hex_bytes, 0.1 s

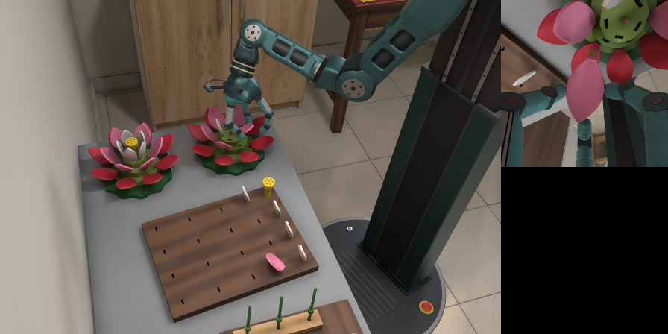R 31 903 967, 22 96 -15, 76 -7 65, 50, tips 0 -33 153, 30 17 153, -28 16 152. Base. Camera 1057, 2 74 68, 100 -3 0

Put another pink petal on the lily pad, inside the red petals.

84081E8288627738C9ADA800800800800800800800800800800800800
